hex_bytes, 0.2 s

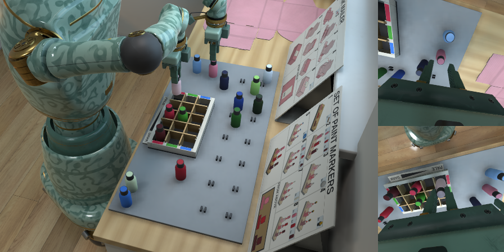R -49 854 999, 0 100 0, 27 -1 96, 20. L 80 875 1146, 0 100 -1, 28 0 96, 36. Base. Camera 983, -1 74 68, 100 1 0

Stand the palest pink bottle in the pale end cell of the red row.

7F77FA831800800800DB48037FB81E800800800ACD800800800
